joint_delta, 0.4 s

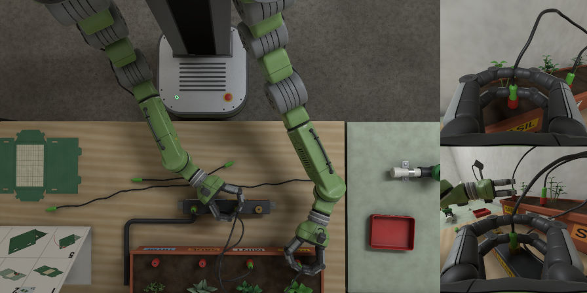R joints -25 3 16 70 103 -29 6, 604 165 95, 64 77 2, 77 -64 -6, 0, tips 18 -8 130, 18 6 130, -18 11 128, -18 -12 129. L joints 27 14 38 34 109 -55 8, 759 334 149, 94 -34 1, -34 -94 0, 0, tips 19 7 130, 18 -7 130, -18 -11 129, -18 11 129. Torso joints 680. Base. Camera 420 132 1183, -2 -2 -100, 0 100 -2

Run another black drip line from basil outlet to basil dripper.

R501502498499502499498500t500517487i500474479m500477484r500525482 L500503496499503500498500t500483487i500526480m500524482r500477483 B500500500
